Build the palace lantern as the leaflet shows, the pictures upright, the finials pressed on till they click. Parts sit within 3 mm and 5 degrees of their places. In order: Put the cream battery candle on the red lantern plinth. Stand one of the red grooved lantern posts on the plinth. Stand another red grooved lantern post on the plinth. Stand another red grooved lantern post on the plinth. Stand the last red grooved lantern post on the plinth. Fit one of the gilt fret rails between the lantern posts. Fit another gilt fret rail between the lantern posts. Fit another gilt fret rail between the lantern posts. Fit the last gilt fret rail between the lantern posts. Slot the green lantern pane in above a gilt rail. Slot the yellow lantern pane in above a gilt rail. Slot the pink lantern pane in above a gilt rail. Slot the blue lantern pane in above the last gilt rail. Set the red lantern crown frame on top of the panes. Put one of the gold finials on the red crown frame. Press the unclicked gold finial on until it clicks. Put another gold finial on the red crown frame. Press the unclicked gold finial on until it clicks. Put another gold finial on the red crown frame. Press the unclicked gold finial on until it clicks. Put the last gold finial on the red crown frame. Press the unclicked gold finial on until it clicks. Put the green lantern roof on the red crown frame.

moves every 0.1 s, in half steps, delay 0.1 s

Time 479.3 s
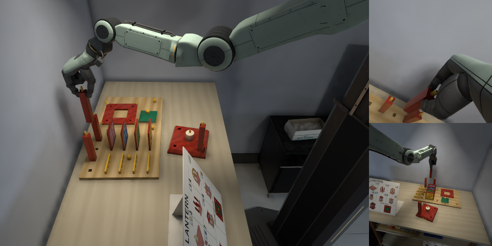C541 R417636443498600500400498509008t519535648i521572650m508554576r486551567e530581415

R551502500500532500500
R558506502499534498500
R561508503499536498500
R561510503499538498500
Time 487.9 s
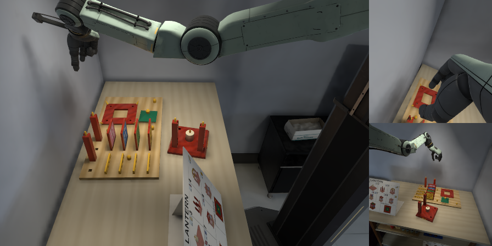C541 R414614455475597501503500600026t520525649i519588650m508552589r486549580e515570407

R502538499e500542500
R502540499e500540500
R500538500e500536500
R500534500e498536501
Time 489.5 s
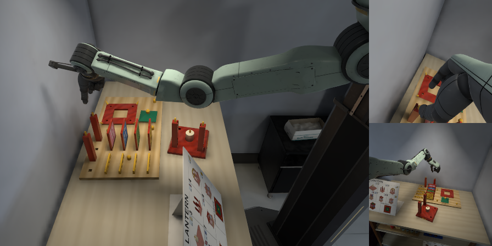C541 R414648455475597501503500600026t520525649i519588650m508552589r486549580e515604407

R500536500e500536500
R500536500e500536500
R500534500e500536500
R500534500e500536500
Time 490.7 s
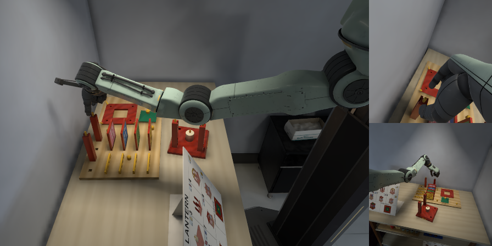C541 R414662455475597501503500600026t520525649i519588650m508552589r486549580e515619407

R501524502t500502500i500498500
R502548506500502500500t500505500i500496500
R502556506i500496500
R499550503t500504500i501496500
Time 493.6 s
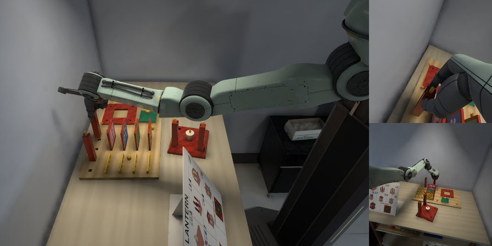C541 R414667456475597501504500600007t520538648i521575650m508554576r486551568e516612407

R500460500e500458500
R500460500e500460500
R500460500e500462500
R502462499e500464500
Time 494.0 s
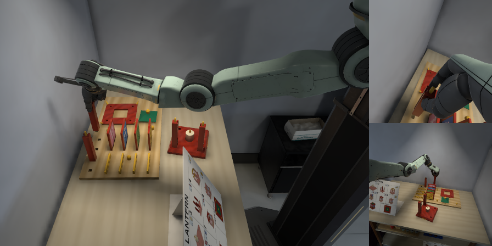C541 R414658456475597501503500600007t520538648i521575650m508554576r486551568e516603407

R502462499e500462500
R500462500e500458500
R500462500e500458500
R500470500e500460500
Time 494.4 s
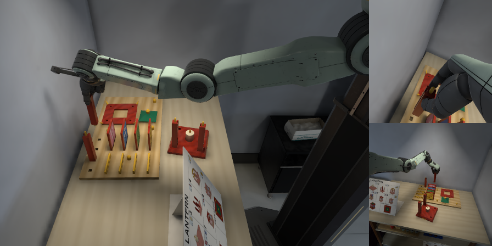C541 R414649456475597501504500600007t520538648i521575650m508554576r486551568e516594407

R500484500e500474500
hold
hold
hold
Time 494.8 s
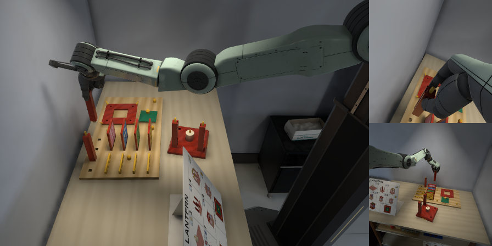C541 R414646456475597501504500600007t520538648i521575650m508554576r486551568e516591407

hold
R502496499
R513486502500496500500
R522478503500492500500
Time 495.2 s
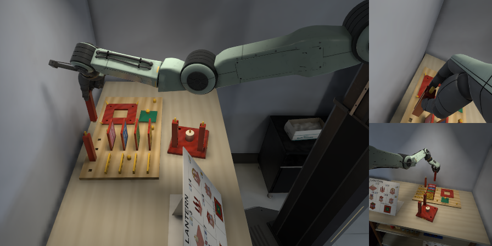C541 R415646456475597501503500600007t520538648i521575650m508554576r486551568e517594407

R531478504500490500500
R538484505500486500500
R545494507499484498500
R549498506499484498500
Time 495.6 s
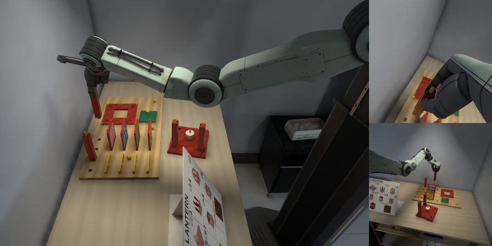C541 R424642457475597498492500600007t520538648i521575650m508554576r486551568e525608408

R549496506500484500500
R558498509500482500500
R570502511500476500500
R578506510499474498500
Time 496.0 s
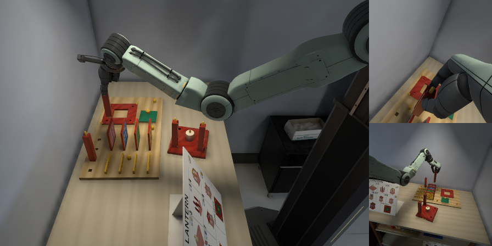C541 R435641459476597496480499598007t520538648i521575650m508554576r486551568e537622410

R588506513497470499500
R597506514497466499500
R603508514499464498500
R605508515499464498500
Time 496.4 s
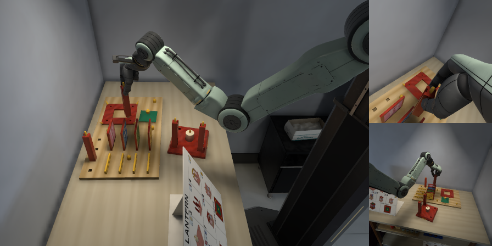C541 R455642461478597490457500590007t520538648i521575650m508554576r486551568e554635412

R607508514497464499500
R607508514497464499500
R605508515499464498500
R605508515499462498500
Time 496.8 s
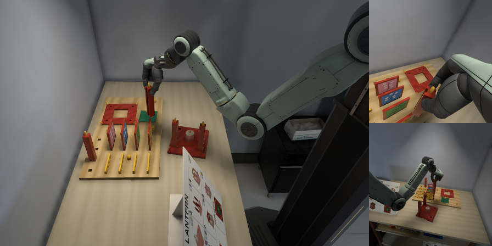C541 R479644464481597484434499575007t520538648i521575650m508554576r486551568e571643415

R606508517497462499500
R606508517497464499500
R605510515497464499500
R605512515497464499500
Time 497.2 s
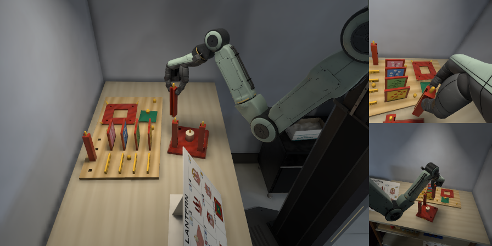C541 R503646467486597480415499553007t520538648i521575650m508554576r486551568e584646417

R601524514499464498500
R597540514499466498500
R579562512497474497500
R554580508497480497500
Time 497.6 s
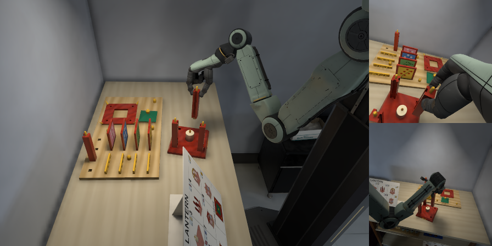C541 R525652469492597478405499530007t520538648i521575650m508554576r486551568e594649416

R529576504499488498500
R511558502
R504534501
hold
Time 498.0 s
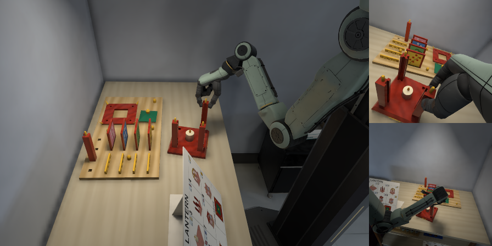C541 R531668470494597476403500523007t520538648i521575650m508554576r486551568e597650411

hold
hold
R499504498498498501500
R501510497498496501500
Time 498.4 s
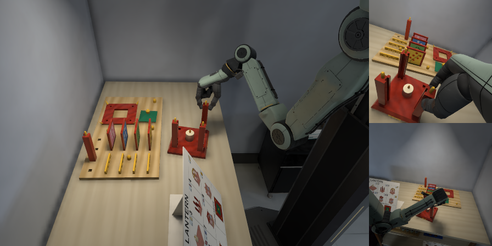C541 R531668470494597476402500522007t520538648i521575650m508554576r486551568e597650411

R502510499
R502508499
R500510500
R500512500
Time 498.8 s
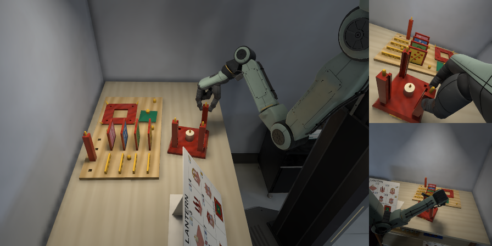C541 R531670470495597475402500521007t520538648i521575650m508554576r486551568e598650411

R500514500
R500512500
R500506500
hold
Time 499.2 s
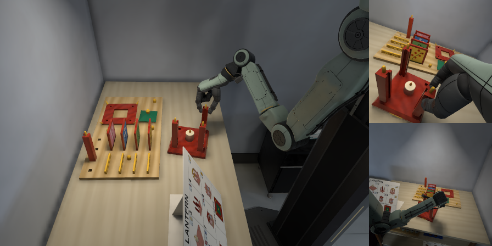C541 R531673470495597475402500521007t520538648i521575650m508554576r486551568e598651410

hold
R499502498t501509498i501491497
Rt500503499i500497499
R500502500t500499500i500501500
hold
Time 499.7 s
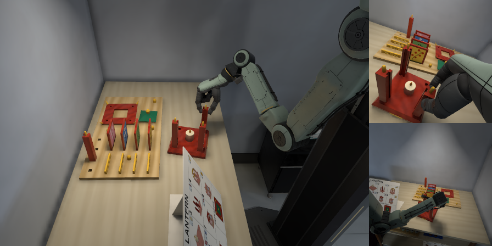C541 R531673470495597475402500521008t520537648i521575650m508554576r486551568e598651410

Ri500501500
R500496500t500499500i500501500
R500476500t500497500i499503500
R498452501501498502500t500492500i499507500m500499503r500499503
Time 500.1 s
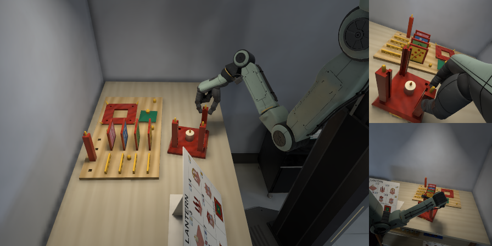C541 R531671470494597476402500521011t520535648i521578650m508554576r486551568e598650410

R485430499503494501500t500490500i499509500m500500505r500498507
R468416499506488498500t500492500i499507500m500500507r500497508
R442424500508478497500m500500507r500499507
R423440498510470498500m499500507r500499505
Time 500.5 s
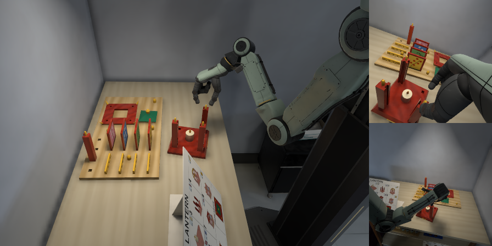C541 R524655470497598480401499511025t519526648i519587650m508553583r486549576e591647420

R413454495513466500500i500501500m499500503r500500503
R413464494516466503500m500500503
R416466490516466503500r500500501
R417466488515466505500m500500502
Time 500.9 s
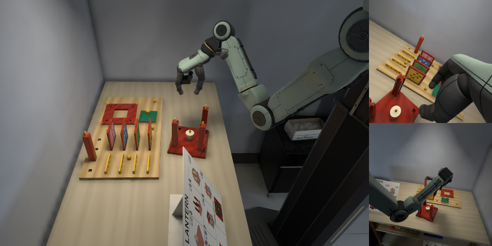C541 R507647469501599489401499488026t519525648i519588650m508553588r486548579e576639429

R418468485515468505500m500500502
R419468483515468505500
R418468481514466508500
R420468480512466510500
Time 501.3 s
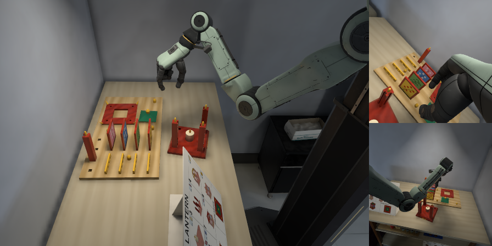C541 R488639466499600500407499462026t519525648i519588650m508552590r486548580e562631433

R423466477512468510500
R425466474512468510500
R424468472512466510500
R425468470512466510500
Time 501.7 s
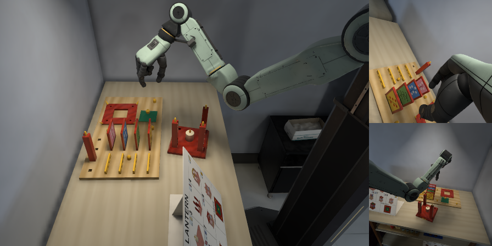C541 R470632461491599509421498439026t520525648i519588650m508552590r486548580e550622434

R427468469511468513500
R426468467509468514500
R428466465507466514500
R429466464507466514500
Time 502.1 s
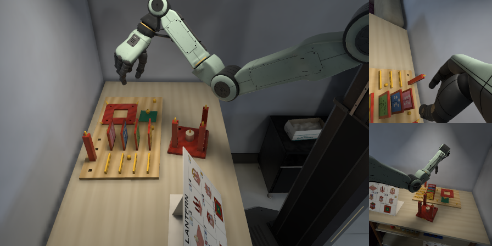C541 R453625454480597513439498420026t520525648i519588650m508552590r486548580e539611433

R431468461507468514500
R432470459507468514500
R433468456506466517500
R434468454504466518500
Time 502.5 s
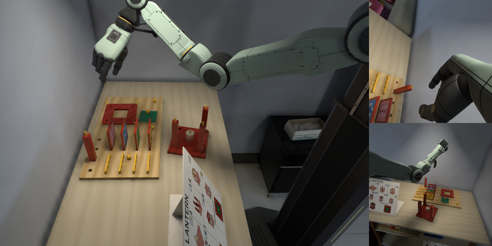C541 R437618445467594511463497407026t520525648i519588650m508552590r486548580e529599431

R434468452504468516500
R435468451501468515500
R443474455501472515500
R452482462500476513500
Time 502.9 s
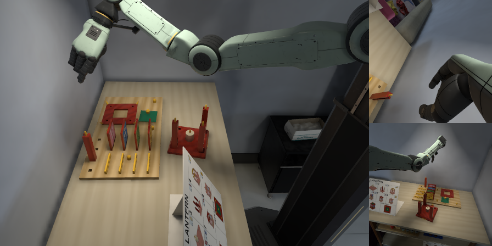C541 R421611434455589502488496401026t520525648i519588650m508552590r486548580e520583429

R469498473499484509500
R485512488500492506500
R495514498
hold
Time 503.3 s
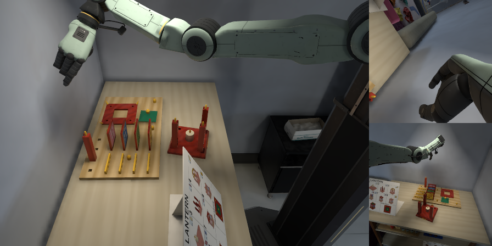C541 R415611429450586498499496400026t520525648i519588650m508552590r486548580e517576427

R500502500
hold
hold
R500504500
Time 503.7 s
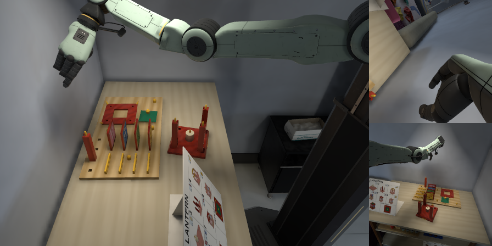C541 R415612429449586498498496400026t520525648i519588650m508552590r486548580e517577427

R500512500e500510500
R500524500e500524500
R500534500e500534500
R500542500e500538500
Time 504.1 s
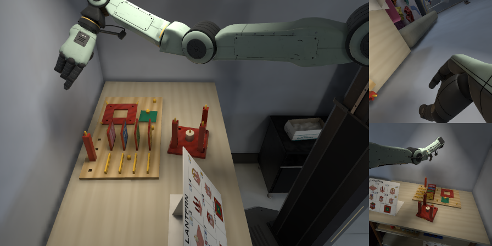C541 R415616429449586498498496400026t520525648i519588650m508552590r486548580e517581427

R500544500e500538500
R502540499e500538500
R502530499e499534503
R500530500e498532501
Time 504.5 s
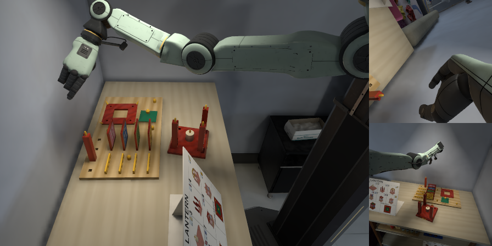C541 R415625429449586498498496400026t520525648i519588650m508552590r486548580e518590427

R500532500e498532501
R500534500e500532500
R500532500e500530500
R500528500e498530501
